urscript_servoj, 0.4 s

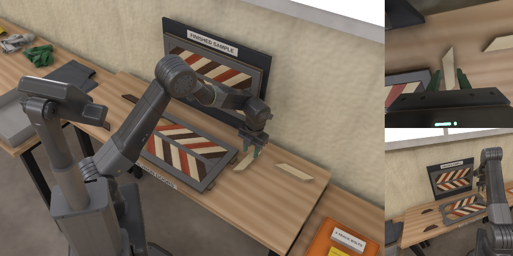R joints 72 53 67 0 60 -18, 182 -594 52, 0 0 -100, -81 -59 0, 39. Torso joints 478. Base. Camera -690 -170 1124, 70 -15 -70, -21 -98 -1
servoj([1.2588, 0.9218, 1.1667, -0.0016, 1.0507, -0.3152])
rq_move(164)
set_torso([0.478])
set_base([0.000, 0.000, 0.0000])

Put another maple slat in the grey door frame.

servoj([1.2566, 0.9241, 1.1655, -0.0023, 1.0490, -0.3117])
